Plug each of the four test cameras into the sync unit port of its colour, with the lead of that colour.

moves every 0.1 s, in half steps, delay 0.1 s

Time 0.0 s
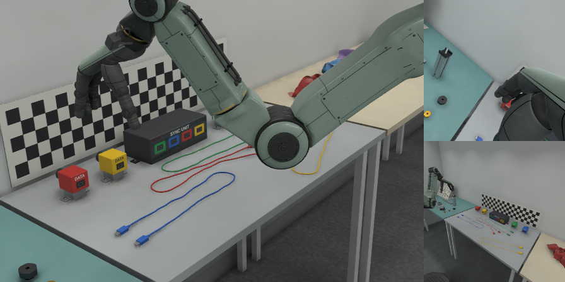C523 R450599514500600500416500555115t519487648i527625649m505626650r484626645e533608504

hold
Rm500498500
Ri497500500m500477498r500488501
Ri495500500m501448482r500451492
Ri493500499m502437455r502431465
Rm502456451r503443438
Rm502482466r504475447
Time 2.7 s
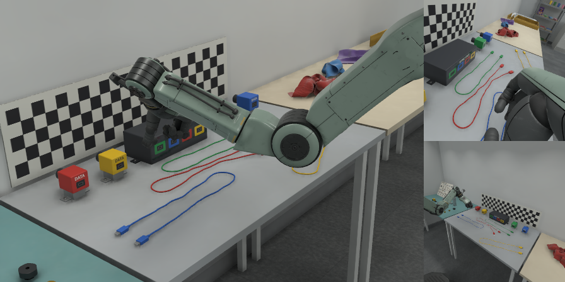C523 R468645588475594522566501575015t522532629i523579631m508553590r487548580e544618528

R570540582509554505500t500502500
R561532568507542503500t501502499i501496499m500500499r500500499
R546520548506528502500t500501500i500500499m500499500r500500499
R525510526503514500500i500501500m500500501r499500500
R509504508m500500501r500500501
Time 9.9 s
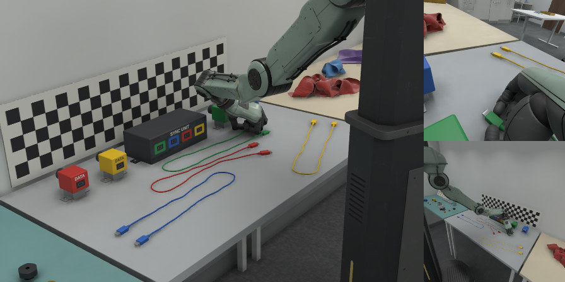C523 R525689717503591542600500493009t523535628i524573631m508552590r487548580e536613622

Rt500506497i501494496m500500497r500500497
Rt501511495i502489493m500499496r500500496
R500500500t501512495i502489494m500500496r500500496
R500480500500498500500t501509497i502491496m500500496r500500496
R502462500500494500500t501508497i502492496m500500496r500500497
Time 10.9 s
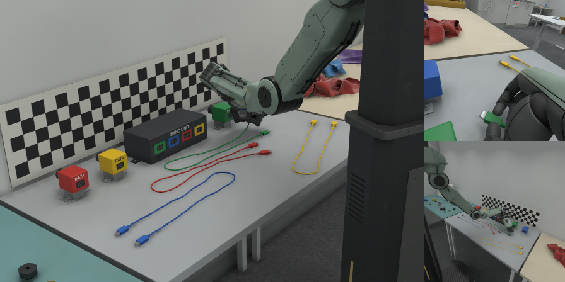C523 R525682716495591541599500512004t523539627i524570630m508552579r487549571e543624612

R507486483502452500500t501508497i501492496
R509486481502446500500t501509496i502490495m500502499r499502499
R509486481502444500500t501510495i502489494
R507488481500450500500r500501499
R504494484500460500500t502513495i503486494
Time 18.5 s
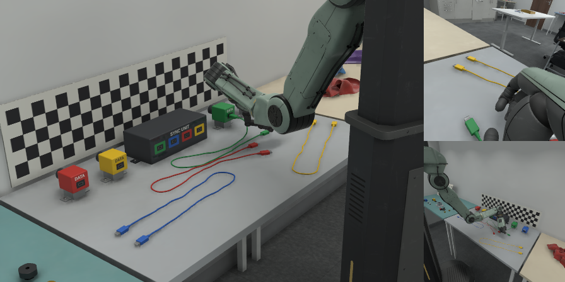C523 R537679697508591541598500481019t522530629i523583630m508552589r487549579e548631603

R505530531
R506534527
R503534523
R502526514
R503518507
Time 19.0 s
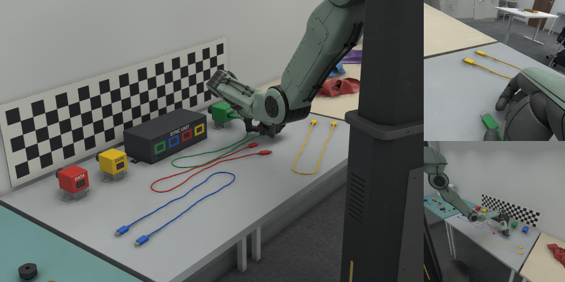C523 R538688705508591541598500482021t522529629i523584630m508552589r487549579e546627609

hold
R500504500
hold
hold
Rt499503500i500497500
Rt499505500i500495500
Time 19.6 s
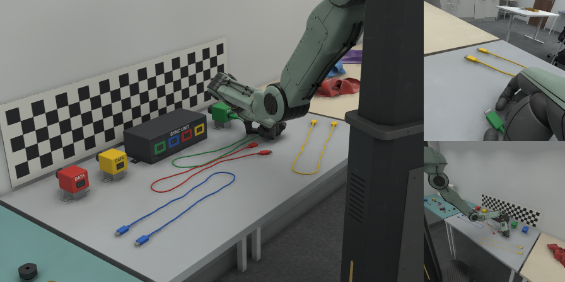C523 R538689706507591542598500482020t523529628i523584630m508552589r487549579e546627610

R500504498t500505500
R500504498i501496500
Ri500496500
Rt499502500i500496500
Rt499503500i500496500
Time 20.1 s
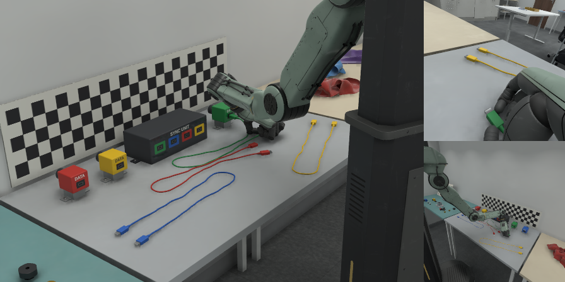C523 R537689706507591542598501482013t523533628i523577630m508552589r487549579e546627610

Rt499504500i500496500
Ri500496500
Rt499504500i500496500
Rt499501500i500498500
R500500498t500507498i501493497m500500498r500500498
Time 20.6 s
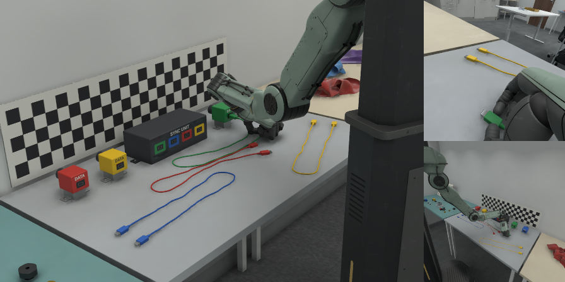C523 R537689706507591542598500482007t523536628i524573630m508552589r487549579e546627610

R501478496500498498500t501512495i502488494m500500496r500500496
R496454489500496498500t501513495i502488494
R479454464500488500500t501508497i501492497m500500496r500500497
R465468436500480500500t501509496i502491496m500500496r500500497
R458476419500474500500t501510496i502490495m500500496r500500497
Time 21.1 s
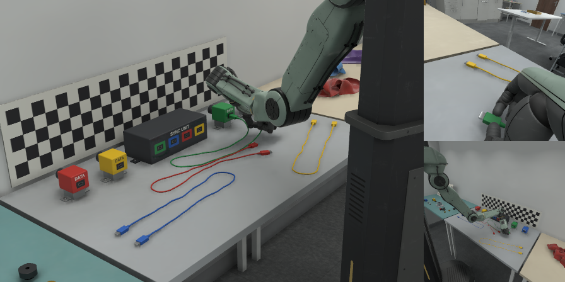C523 R535682702505591542599500487004t522539628i524570630m508552585r487549575e547630605

R451478409500468500500t502512495i502489494m500500496r500501497
R446482407500462500500t502513494i502487493m500500496r500501497
R442484406500458500500t502514493m500500497r500501497
R438488407500458500500m500501497r500501497
R433492411500456500500
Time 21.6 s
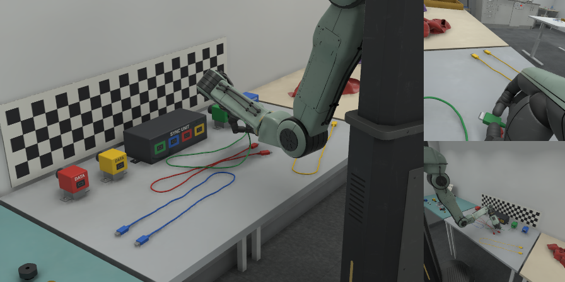C523 R521676678492591542598500519003t522539628i524570631m508553578r486550570e554641582

R426496418498454500500
R419498423498456500500r500501499
R416502426500458500500
R412504430500458502500
R415506436498462502500
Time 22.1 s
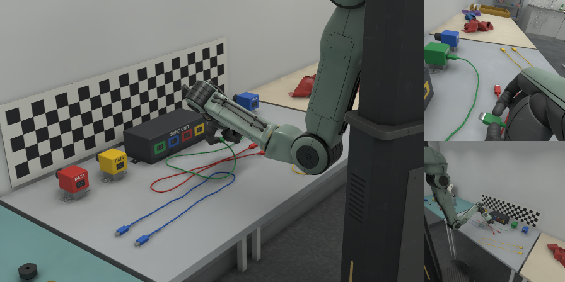C523 R500675655477591535582499557004t521539628i524570631m508554576r486551568e561644569

R425508446498470502500
R438510456500478502500
R453510466500482502500
R467510477498488502500
R480510487498494502500t502512494i502488493m500501499
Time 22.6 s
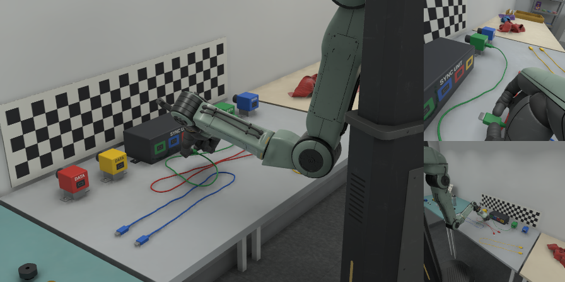C523 R481677641468591528565499576004t521539628i524570631m508554576r486551568e560644566

R489508492500496500500t502507497i502492496r500501499
R495506495t501505498i501494497
hold
Rt501506498
hold
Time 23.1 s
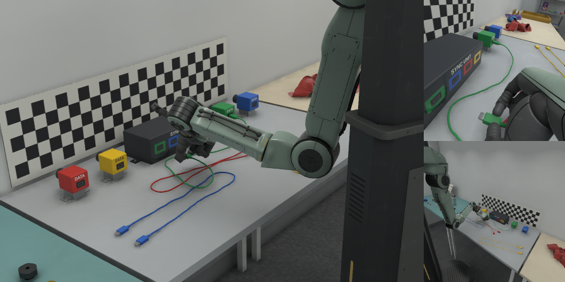C523 R477679638467591526562500578005t522539628i524570631m508555575r486552567e559644566

hold
R486502514498498502500
R472502526498496502500
R463500533498496502500i501493496r500499501
R458500536498496502500i501494497
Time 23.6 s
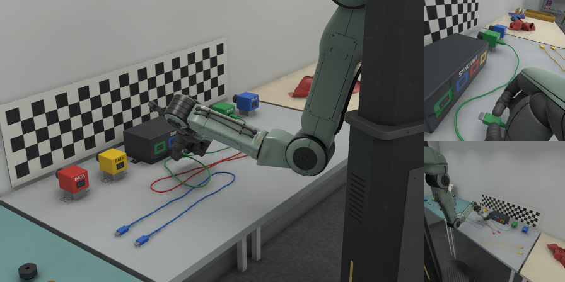C523 R473679642466591525561501579005t522539628i524570631m508555575r486552567e556643568

R458500534498498502500
R463500531t502508497i502492496
R470500524t502510496i502491495
R479500517t502511495i502489494
R486498512t502510496i502490495
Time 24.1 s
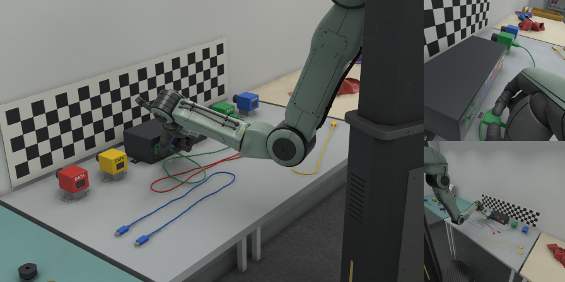C523 R463679650465591523560503580004t522539628i525570631m508555575r486551568e545640574

R491498507t502505498i501494497r500501499
R493500505t501505498
R493500505
hold
R495500503t502507497i501493496r500499501
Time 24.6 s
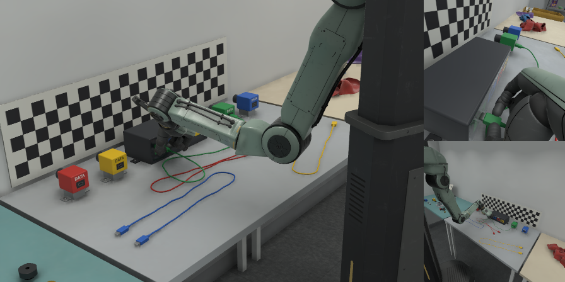C523 R461679652465591523560503580005t521539628i525570631m508555575r486552567e543639575

R495500503t502509496i501491495
Rt503510496i502490495
Rt503512495i502489494
Rt503513494i502488493
Rt504517492i503484491m500499501
R496500501500504500500t505525486i505478485
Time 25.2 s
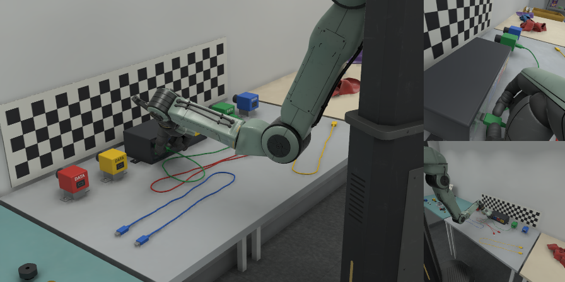C523 R461679652465591523560503580004t521539628i524570630m508555575r486551568e542638576

R496500499500510500500i505477484
R494500499500512500500t505527485i505475483
R494500501500512500500
R493498503500510500500
R491498503500508498500
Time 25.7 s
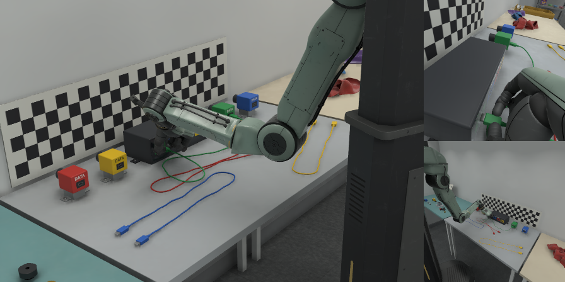C523 R461679652467591526566503575003t520540628i525570631m508554576r486551568e540637576

R489500504
R489500506498504500500
R487500508
R487500508500504500500
R484500510t508525486i505474482m500501499
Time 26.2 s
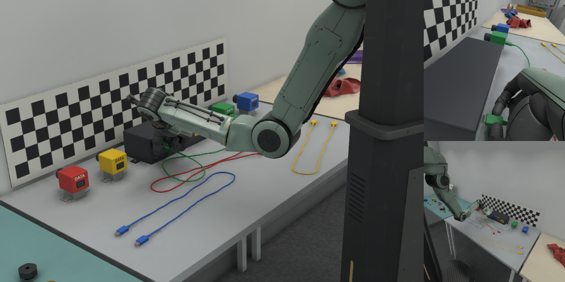C523 R460679653469591527570503571002t518541628i525571631m508554576r486551568e536636577

R482502511500502500500
R484500510
R487498508500502502500
R487498508
R487498508500500500500
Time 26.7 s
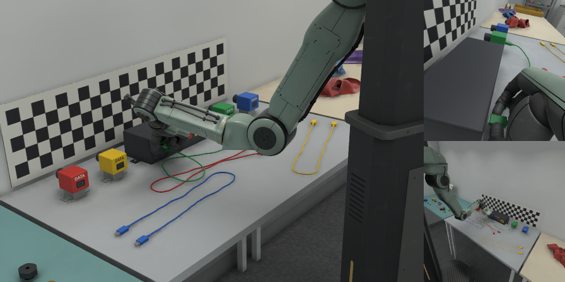C523 R458679654469591528572503569002t517541627i524571631m508555575r486551568e534635578

R489498508t510524487
hold
hold
R495498503t508519491i504479487
R496498501t503507497i501492496
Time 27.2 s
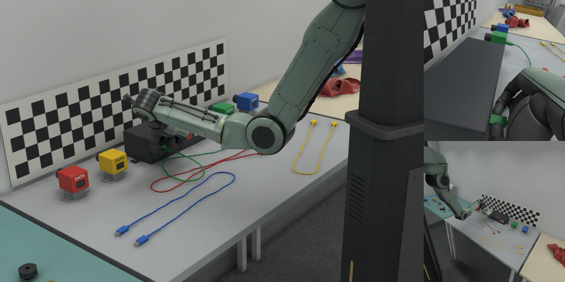C523 R458679654470591528572503569003t518541627i524570631m508555575r486551568e533634579

R498498502t499500500i499500500
R500498500t500499500i500501500
Ri500501500
R500500498t501499500i500501500
Rt501497500i500503500
Rt501492502i499508499m500499504r500499503
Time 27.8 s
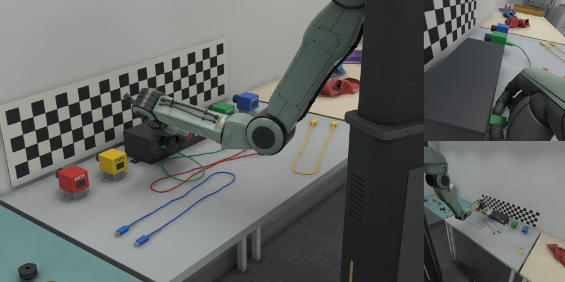C523 R458679654469591528572503569006t517539628i524573632m508555575r486551568e534634579

Rt503490502i499511499m500499507r500498507
R502500498t503494500i499507499m500500507r500497508
R507494497t503499499i500502499m500500507r500499507
R509486493m500499506r500500505
R514476488502500498500t501501500i500499500m500499505r500500503
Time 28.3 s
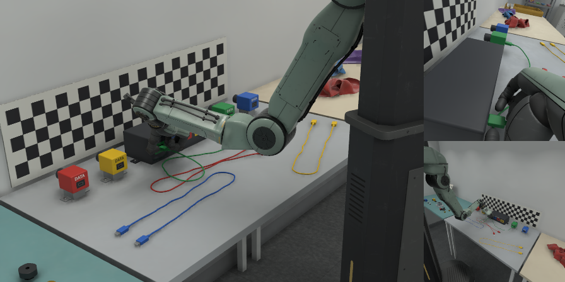C523 R458679654470591528572503569019t521530628i523583630m508554584r487548576e534635578

R520468487503502496500m500499503
R536466489503510496500m500500502
R547472495500518498500
R544488503498516498500
R533500509498512498500
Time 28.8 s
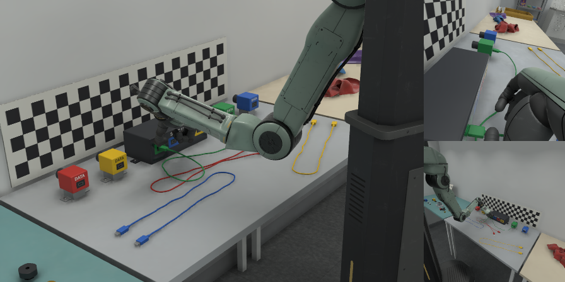C523 R466671651473591531577501564017t522531628i523582630m508553589r487548579e538637576

R517504507
hold
hold
R500500500
R500502500
Re502492498
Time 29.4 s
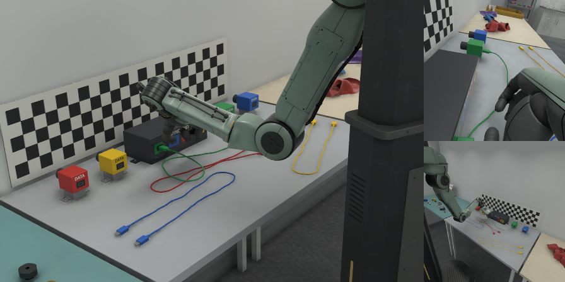C523 R471671652476592532580500560017t522531628i523582630m508553589r487548579e539637577

Re504484499
Re504480499
R502502500e504478499
Re504472499
Re504466499
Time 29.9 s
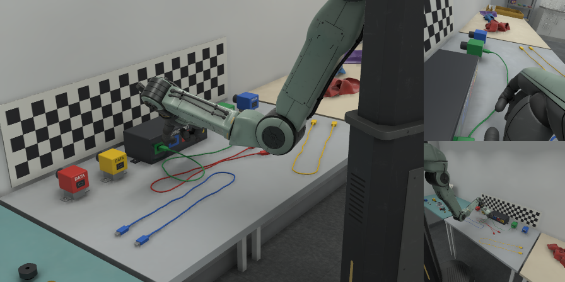C523 R471671652476592532580500560017t522531628i523582630m508553589r487548579e539633576

Re504464499
Re502462498
Re502460498
Re502460498
Re500460500
